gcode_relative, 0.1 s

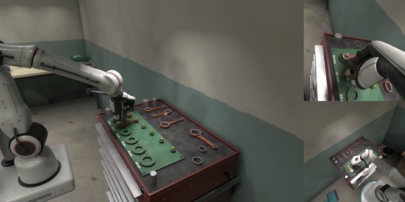R 470 47 56, -2 1 -100, 64 76 0, 21, tips 21 44 177, 34 87 178, 9 87 178, -14 61 79, -31 60 72. Base. Camera 197 -810 562, 44 80 -41, 87 -48 -1

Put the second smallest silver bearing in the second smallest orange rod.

G91 G1 X0.0 Y0.0 Z0.0 A0.0 B0.0 C0.0 S23.5
M100 (thumb) 0.0 -1.2 -0.1
M100 (index) 0.2 1.5 -0.3
M100 (middle) 0.0 1.4 -0.4
